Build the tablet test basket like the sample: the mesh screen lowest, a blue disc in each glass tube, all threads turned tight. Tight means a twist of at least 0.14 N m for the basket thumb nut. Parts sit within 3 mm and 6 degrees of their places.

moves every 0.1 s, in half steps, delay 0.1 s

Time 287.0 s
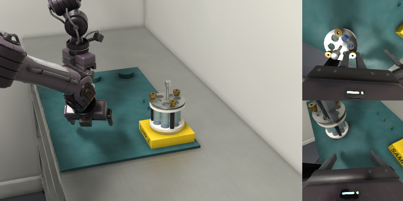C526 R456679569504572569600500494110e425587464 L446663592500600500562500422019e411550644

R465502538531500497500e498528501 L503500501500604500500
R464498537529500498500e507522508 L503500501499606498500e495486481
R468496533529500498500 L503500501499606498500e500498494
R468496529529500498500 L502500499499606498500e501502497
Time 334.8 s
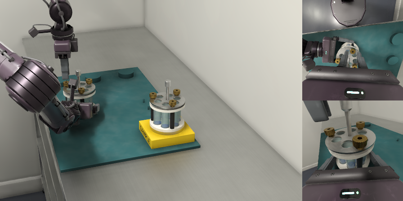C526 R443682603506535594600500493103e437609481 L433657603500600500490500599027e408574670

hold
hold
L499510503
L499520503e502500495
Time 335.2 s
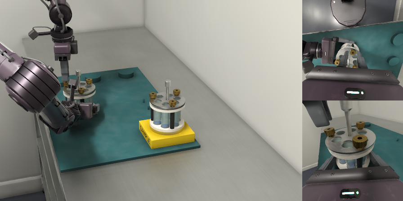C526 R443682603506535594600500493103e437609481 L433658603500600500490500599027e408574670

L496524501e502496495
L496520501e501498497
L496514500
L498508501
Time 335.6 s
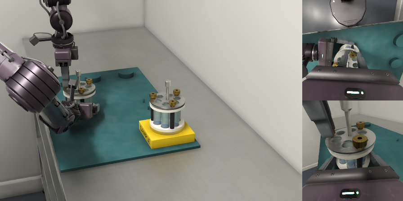C526 R443682603506535594600500493103e437609481 L433663604500600500490500599027e408574670

hold
hold
L497498499500500500473
hold
hold
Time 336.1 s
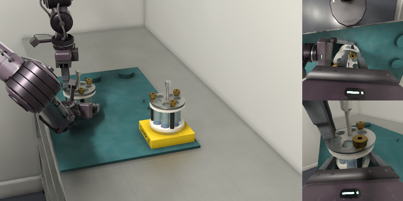C526 R443682603506535594600500494103e437609481 L433664603500600500490500599027e409574669

hold
hold
hold
hold
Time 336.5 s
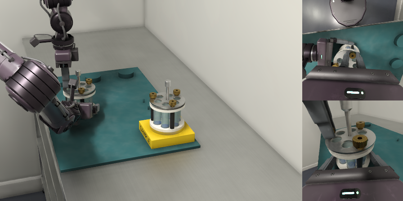C526 R443682603506535594600500494103e437609481 L433664604500600500490500599019e409574669

hold
L498500501499542498500e498466490
L498500501499586498500
L496500501500602500500e497468492
L496500501500602500500
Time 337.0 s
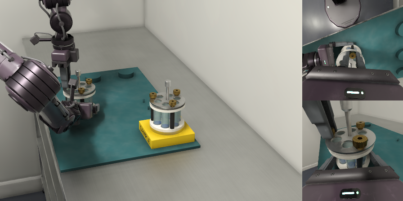C526 R443682603506535594600500494103e437609481 L433664604500600500521500598019e408569668

L496500501500602500500
L496500501500602500500e498476490
L498500501500602500500
L498500501500604500500
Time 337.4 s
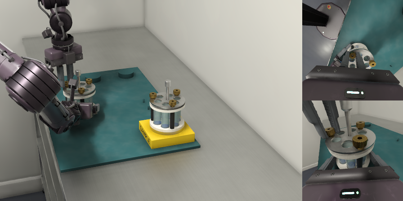C526 R443682603506535594600500494103e437609481 L433664604500600500584500555019e408564666

L498500501500604500500
L498500501500602500500
L498500501500602500500
L498500501500602500500
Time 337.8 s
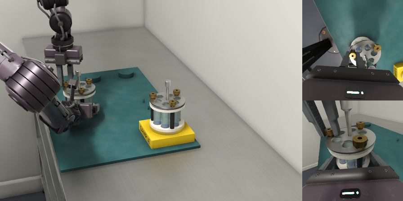C526 R443682603506535594600500494103e437609481 L433664604500600500598500480019e407559664

L498500501500602500500
L498500501500604500500e496474484
L498500501500604500500
L498500501500604500500
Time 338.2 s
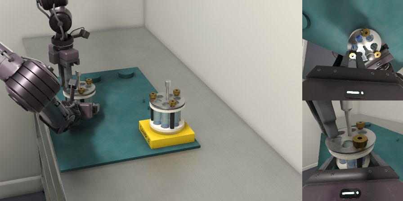C526 R443682603506535594600500494103e437609481 L433664604500600500556500417019e407555661

L498500501500604500500e496472478
L498500501500604500500
L498500501499604498500
L498500501499606498500
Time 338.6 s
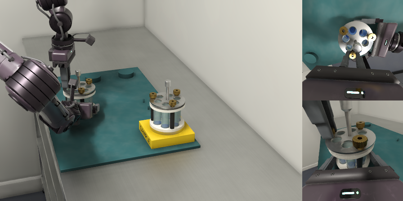C526 R443682603506535594600500494103e437608481 L433664604500600500482500402019e406549657

L496500501500606500500e494474472
L496498501500604500500
L496498501500604500500
L496498501500604500500
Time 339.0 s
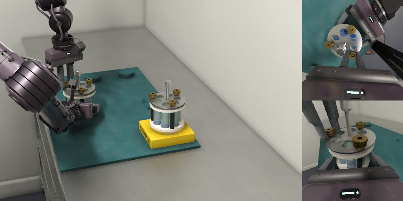C526 R443682603506534594600500494103e437609481 L433664604500600500418500443020e404543652

L496498501500604500500e490476467
L498498501499606498500e493482475
L498498501499606498500e500500496
L498498501500604500500
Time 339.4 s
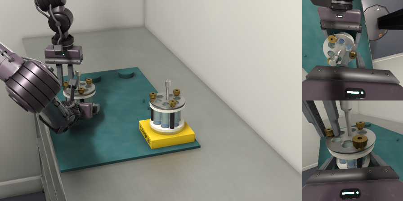C526 R443682603506535594600500493103e437609481 L433664604500600500404500527020e402539647

L498500501500604500500
L498500501500598500510
L498498501500562500507
L498498501
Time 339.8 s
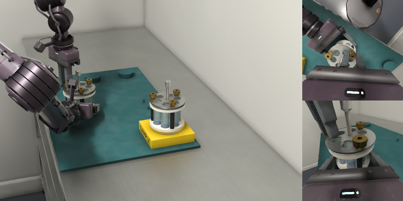C526 R443682603506535594600500493103e437609481 L433664604500600500444500583020e401536642

hold
hold
hold
hold
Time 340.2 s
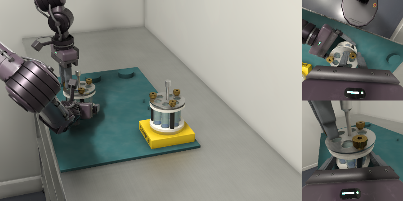C526 R443682603506535594600500493103e437609481 L433664604500600500448500585027e401536642

hold
R496500501500498500510 L496482501
L496462501500500500522
L496438506500496500500
L492424512500492500500
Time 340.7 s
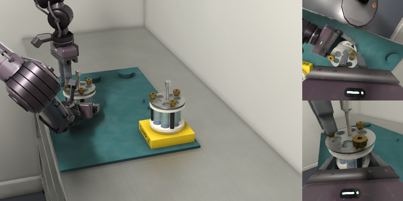C526 R443682603506534594600500493104e437609481 L433659604500600500448500585027e396531644

L487434524500480500500
R497498499 L483456534500470500500
R498498490 L481472541500466500500e474498550
R498498477 L481482541500466500500e481510558
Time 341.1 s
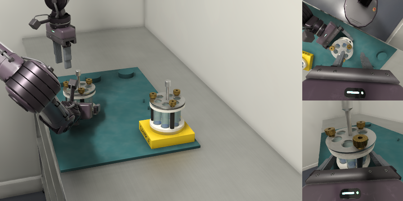C526 R443682603505535594600500494110e437608480 L430646609500600500434500575049e387526653

R496496459 L480490539500466500500e485512552
R494490443 L480492539500464500500e486514550
R491484431 L480494539500466500500e486520554
R490478427 L478496540500466500500e487526556
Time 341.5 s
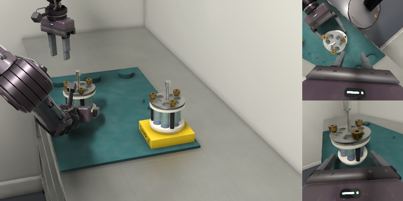C526 R443682594506535594600500494110e433605474 L427644617500600500418500558049e384528662

R492478433e450470450 L480498539500466500500e488530554
R494482444 L482498537500468500500e488532549
R494488462 L486502531500474500500e490530542
R497490475 L487506524500480500500e494522525
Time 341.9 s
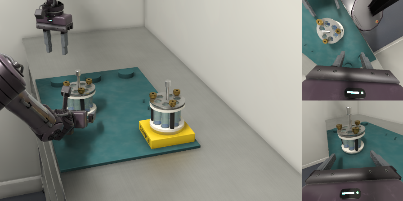C526 R442678579506535594600500494110e423598463 L423643625500600499406500535049e380534675

R498494488 L492508518502486499500e499512513
L495508510502492499500
L497506503
hold
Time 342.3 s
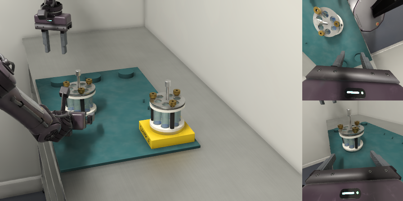C526 R442676576505535594600500494110e420596461 L422645629500600500403500524049e379538679

hold
hold
L496498501
hold
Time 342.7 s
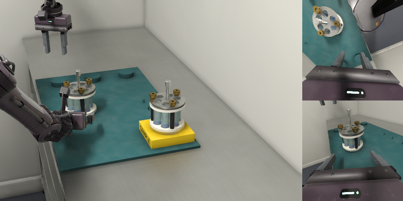C526 R442676576505535594600500494110e420596461 L422645629500600500403500524049e379538679

hold
hold
hold
hold
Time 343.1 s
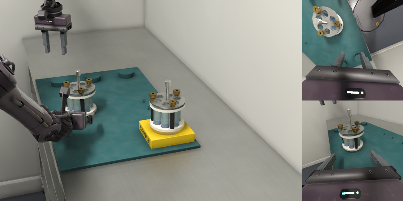C526 R442676576505535594600500494110e420596461 L422645629500600500403500524049e379538679

done
